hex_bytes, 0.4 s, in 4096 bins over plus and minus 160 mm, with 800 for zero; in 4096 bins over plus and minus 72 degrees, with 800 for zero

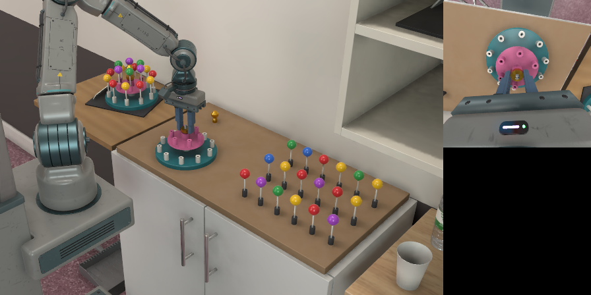R -95 866 1488, 0 100 0, -86 0 51, 27. Base. Camera 976, 1 53 85, 100 -1 0

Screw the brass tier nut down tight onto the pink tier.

8098088008008008AAD66800800800
